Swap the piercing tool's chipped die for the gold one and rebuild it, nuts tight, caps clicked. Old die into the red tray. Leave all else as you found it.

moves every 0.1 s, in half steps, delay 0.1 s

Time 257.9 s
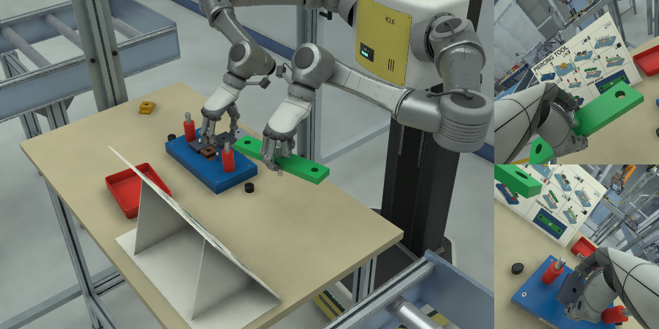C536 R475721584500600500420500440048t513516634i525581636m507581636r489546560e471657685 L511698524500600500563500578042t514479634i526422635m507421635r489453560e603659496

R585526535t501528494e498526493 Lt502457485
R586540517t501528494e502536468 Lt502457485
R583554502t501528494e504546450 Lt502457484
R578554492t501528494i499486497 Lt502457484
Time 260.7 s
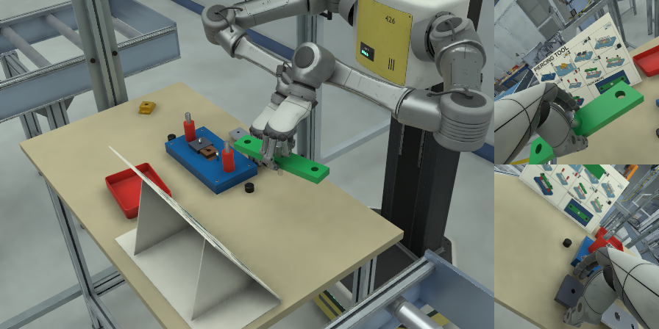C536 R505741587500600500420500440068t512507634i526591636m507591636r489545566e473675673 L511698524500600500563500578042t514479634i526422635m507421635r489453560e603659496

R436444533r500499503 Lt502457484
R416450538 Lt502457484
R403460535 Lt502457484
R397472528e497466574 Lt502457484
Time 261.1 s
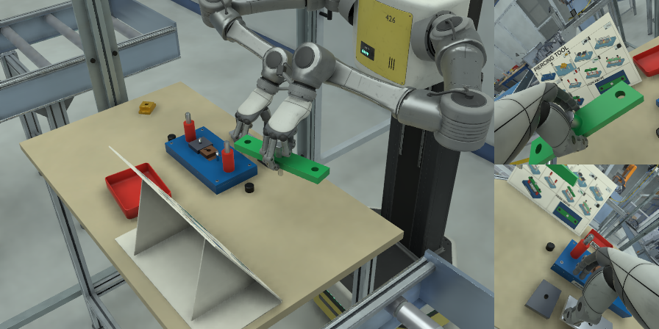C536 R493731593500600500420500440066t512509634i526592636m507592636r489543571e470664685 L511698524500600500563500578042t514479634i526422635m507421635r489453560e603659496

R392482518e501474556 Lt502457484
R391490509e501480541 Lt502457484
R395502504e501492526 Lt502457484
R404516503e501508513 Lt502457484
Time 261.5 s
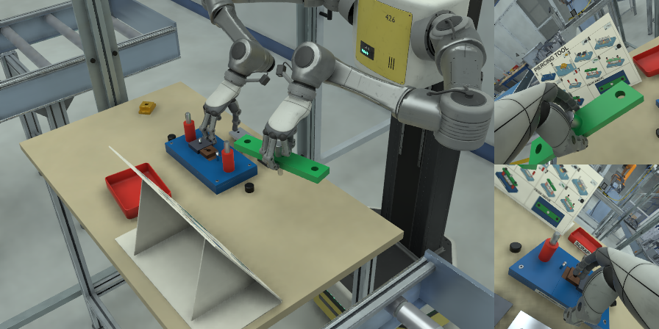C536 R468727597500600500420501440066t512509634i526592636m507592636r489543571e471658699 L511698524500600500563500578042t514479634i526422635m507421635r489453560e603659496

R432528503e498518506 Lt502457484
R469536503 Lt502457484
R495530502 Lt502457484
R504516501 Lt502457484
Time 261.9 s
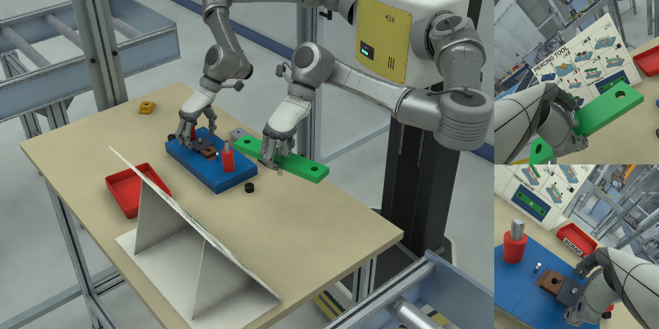C536 R456732597501600500420501440066t512510634i526592636m507592636r489543571e471660700 L511698524500600500563500578042t514479634i526422635m507421635r489453560e603659496

R504504501499500502500 Lt502457484
Lt502457484
Lt502457484
Rt501504500i500497500m500496500 Lt502457484
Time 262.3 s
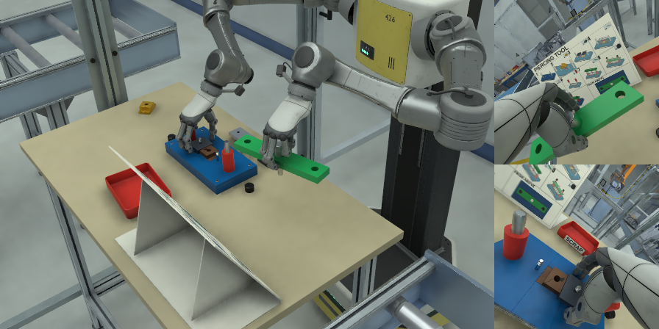C536 R456735597500600500420500440066t512509634i526592636m507592636r489543571e471662700 L511698524500600500563500578042t514479634i526422635m507421635r489453560e603659496

R501500503t501505500i500496500m500495500 Lt502457484
Rt501505500i500496500m500494500 Lt502457484
Rt501504500i500495499m500494499 Lt502457484
Rt501504500i500495499m500494499 Lt502457484
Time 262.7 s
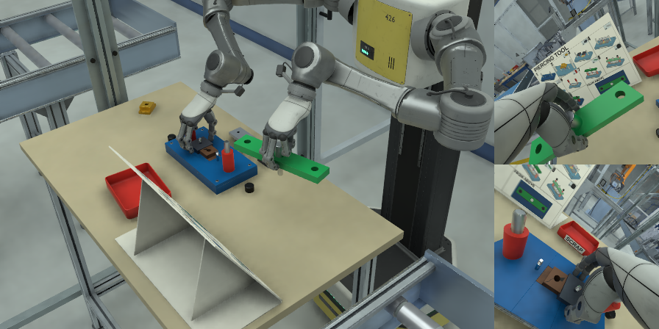C536 R456735597500600500420500440056t513514634i526587636m507586636r489543571e471662700 L511698524500600500563500578042t514479634i526422635m507421635r489453560e603659496

Rt501504500i500495500m500495500 Lt502457484
Rt500499500i500496500m501500500 Lt502457484
R504498501t500504500i500499501m500498500 Lt502457484
Rt501514498i499495499m500493498r500500498 Lt502457484
Rt502524496i499490499m499489497r500500497 Lt502457484
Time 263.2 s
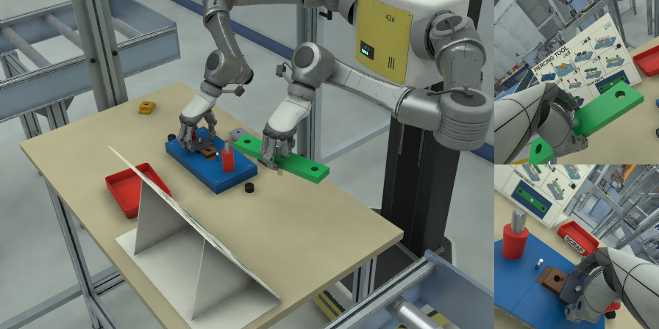C536 R456735597500600500420500440052t513515634i526583635m507583636r489543571e471662700 L511698524500600500563500578042t514479634i526422635m507421635r489453560e603659496

R501494503t502526495i499488498m500487496r500500497 Lt502457484
R500488500t502527494i499487497m500486496r500500497 Lt502457484
R502484501t502527494m500485496r500500497 Lt502457484
R503486503t502527494i499487498r500500497 Lt502457484
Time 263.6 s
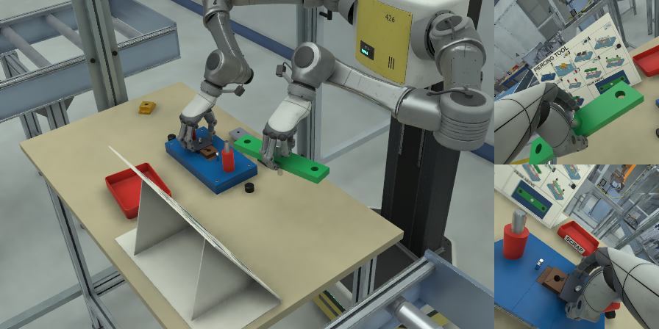C536 R456735597500600500420500440048t513518634i526582635m507582635r489543568e471662700 L511698524500600500563500578042t514479634i526422635m507421635r489453560e603659496

Rt502527494r500501497 Lt502457484
R504494501t502527494r500501497 Lt502457484
R502494501t502527494i498487498m499486496r500501497 Lt502457484
R501494503t502527494 Lt502457484
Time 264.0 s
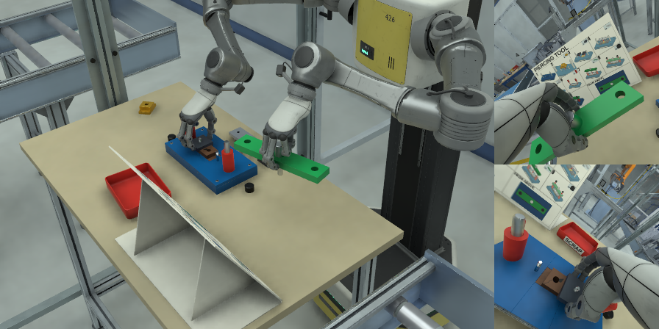C536 R456733597500600500420500440048t513518634i526582635m507582635r489544563e471661700 L511698524500600500563500578042t514479634i526422635m507421635r489453560e603659496

R501492503t502527494r500501498 Lt502457484
R503490503t502527494 Lt502457484
R504478501t502527494r500502499 Lt502457484
R504464501t502527494 Lt502457484
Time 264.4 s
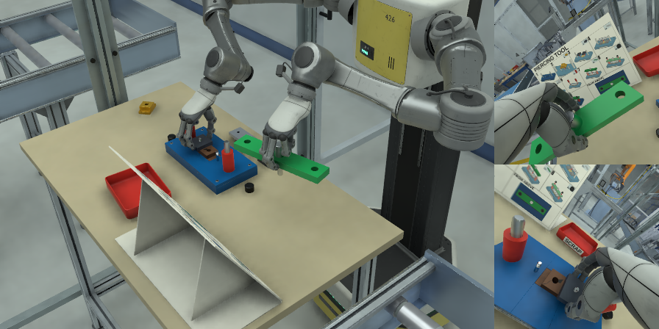C536 R456733597500600500420500440048t513518634i526582635m507582635r489545561e471661700 L511698524500600500563500578042t514479634i526422635m507421635r489453560e603659496

R502454501t502527494 Lt502457484
R501458503t502527494 Lt502457484
R515464512t502527494e502476507 Lt502457484
R536468529t502527494e504476517 Lt502457484
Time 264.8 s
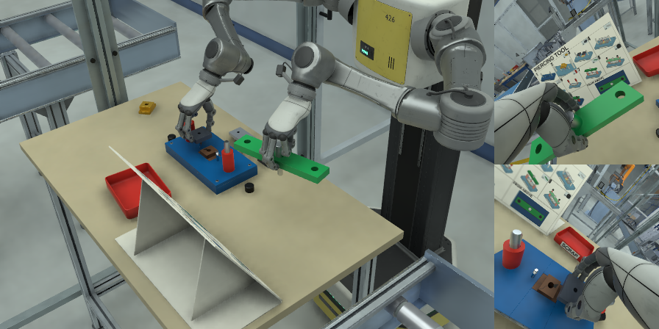C536 R456725597500600500420500440048t513518634i526582635m507582635r489547560e471655702 L511698524500600500563500578042t514479634i526422635m507421635r489453560e603659496

R555476547t502527494e506484535 Lt502457484
R567494560t502527494e507496542 Lt502457484
R560514571t502527494e509512555 Lt502457484
R545532578t502527494e512516558 Lt502457484
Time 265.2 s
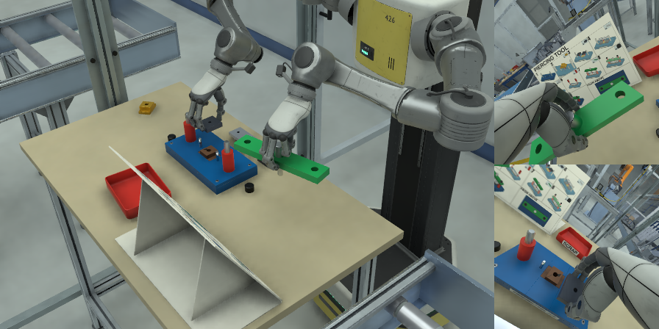C536 R466721605499600500420499440048t513518634i526582635m507582635r489547560e472653708 L511698524500600500563500578042t514479634i526422635m507421635r489453560e603659496

R529548580t502527494 Lt502457484
R518554580t502527494 Lt502457484
R514560574t502527494 Lt502457484
R509560564t502527494 Lt502457484
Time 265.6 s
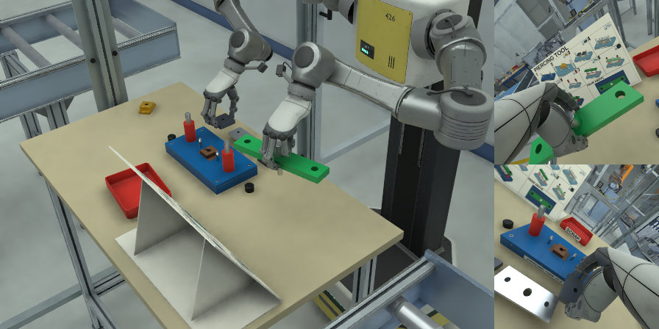C536 R472730621499600500420499440048t513518634i526582635m507582635r489547560e476658722 L511698524500600500563500578042t514479634i526422635m507421635r489453560e603659496

R507550543t502527494 Lt502457484
R505530521t502527494 Lt502457484
R502514505t502527494 Lt502457484
R503510499t502527494 Lt502457484
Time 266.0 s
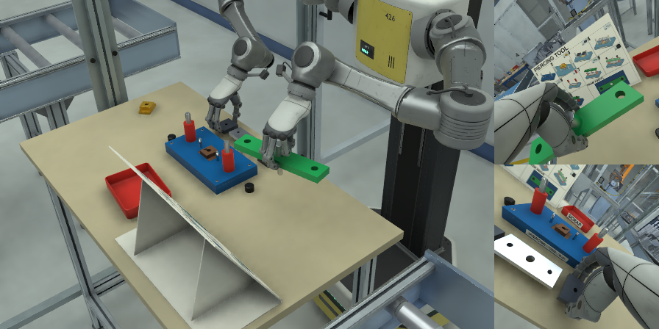C536 R473741630500600500420500440048t513518634i526582635m507582635r489547560e479664730 L511698524500600500563500578042t514479634i526422635m507421635r489453560e603659496

R504510501t502527494 Lt502457484
R504504501t502527494 Lt502457484
Rt502527494 Lt502457484
Rt502527494 Lt502457484
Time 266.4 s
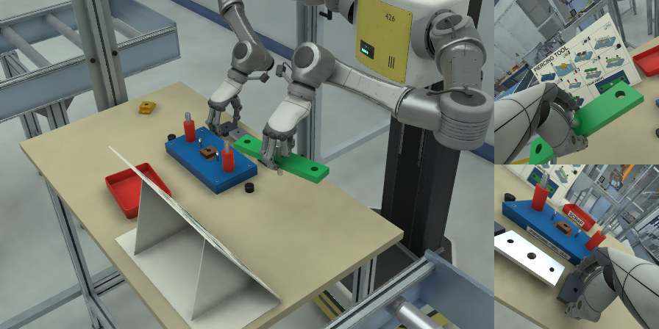C536 R474743630500600500420500440048t513518634i526582635m507582635r489547560e479666730 L511698524500600500563500578042t514479634i526422635m507421635r489453560e603659496

Rt502527494 Lt502457484
Rt501514498i500493499m500493498 Lt502457484
Rt500501500i500500501m500500501 Lt503457484
Rt500499500i500501500m500501500 Lt503457484
Lt503457484
Rt500500499i500501500m500501500 Lt503457484
Rt500499500i500501500m500501500 Lt503457484
Rt499496500i500505500m500505500 Lt503457484
Rr500498505 Lt503457484
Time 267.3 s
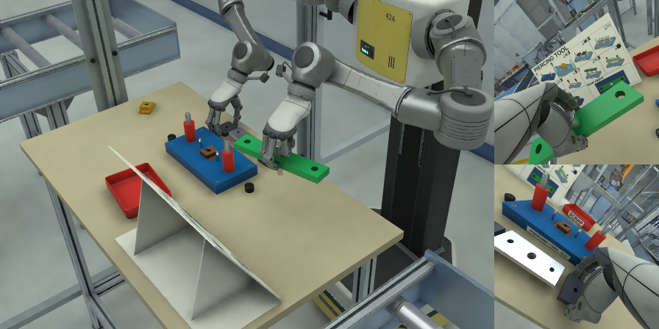C536 R474743630500600500420500440056t513514634i526586636m507586636r489547560e479666730 L511698524500600500563500578042t514479634i526422635m507421635r489453560e603659496

R502488501t500498500r500497507 Lt503457484
R502476501r500497507e497480497 Lt503457484
R505462487t500501500r500499506e493474484 Lt503457484
R509454461e484478459 Lt503457484
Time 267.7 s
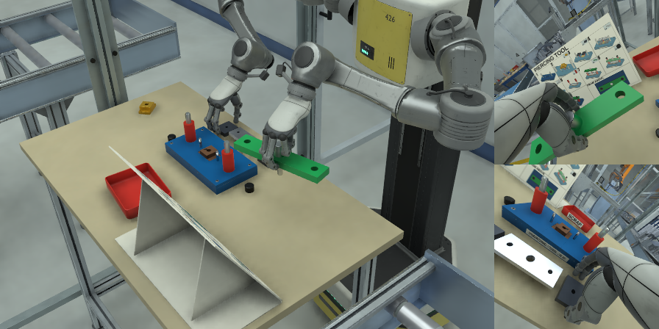C536 R474740630500600500420500440061t512512634i526589636m507589636r489543568e479664730 L511698524500600499563500578042t514479634i526422635m507421635r489453560e603659496

R510452431e474486430 Lt503457484
R513462413r500500501e469492408 Lt503457484
R510466403e471492398 Lt503457484
R506470402e478496397 Lt503457484
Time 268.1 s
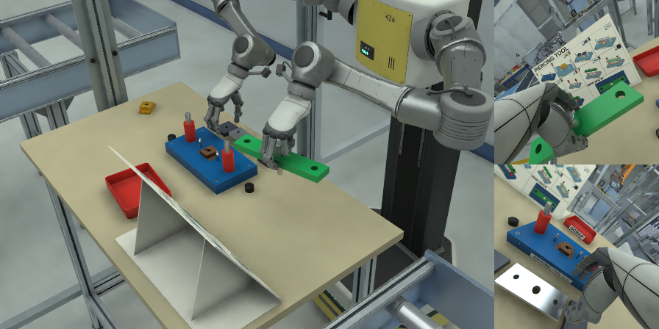C536 R475731612500600500420500440060t512513634i526589636m507589636r489543571e473660712 L511698524500600500563500578042t514479634i526422635m507421635r489453560e603659496

R489474408e484492410 Lt503457484
R465482415 Lt503457484
R447494428 Lt503457484
R440510444 Lt503457484
